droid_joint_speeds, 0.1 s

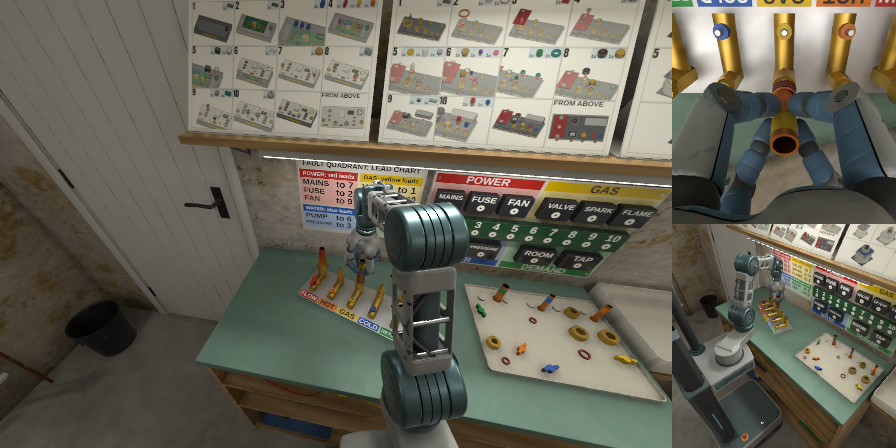R joints -24 4 17 101 0 62 -7, 569 198 137, 0 0 -100, 88 47 0, 17, tips 0 -18 157, 18 0 157, 0 18 157, -17 0 157. Torso joints 550. Base. Camera 25 180 735, 78 15 -61, 19 -98 0

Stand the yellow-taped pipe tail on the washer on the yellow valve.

[0.00, 0.00, 0.08, 0.06, 0.00, -0.14, 0.01, 0.99, 0.000, 0.000, 0.000, 0.000, 0.000, 0.000, 0.000, 0.000, 0.000, 0.000, 0.000, 0.000, 0.000, 0.000, 0.000, 0.00]
